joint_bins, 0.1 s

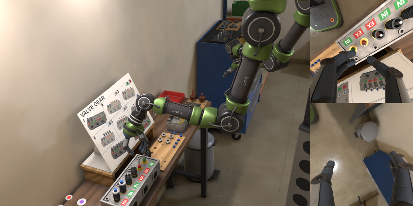R joints 20 21 71 -13 -113 -19, 559 -414 959, 27 -10 -96, 96 -1 27, 126, tips 0 -75 146, 12 74 147, -12 74 147. L joints 31 7 98 -25 -74 -141, 463 502 1008, -2 -1 -100, 34 94 -2, 25, tips 0 22 145, 12 -21 146, -12 -21 146. Torso joints 813. Base. Camera -413 1164 1867, 64 -58 -50, -70 -71 -8

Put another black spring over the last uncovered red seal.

128 128 128 128 128 128 255 128 128 128 128 128 128 128 128 128 118 130 122 123 126 141 54 128 129 128 128 128 128 128 128 128 128 128 128 128
